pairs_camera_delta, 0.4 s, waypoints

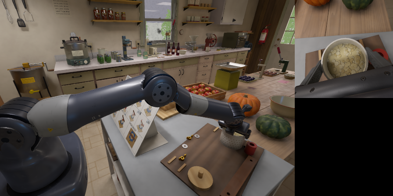R 433 165 699, 49 48 73, 69 31 -66, 102. Base. Camera 541, -1 -90 -43

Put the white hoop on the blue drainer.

position x=-7 y=-30 z=-4 rotation rx=+0.1 ry=-0.6 rz=-0.2 grip=-8 | base forward=+0 left=+0 turn_left=+0.0
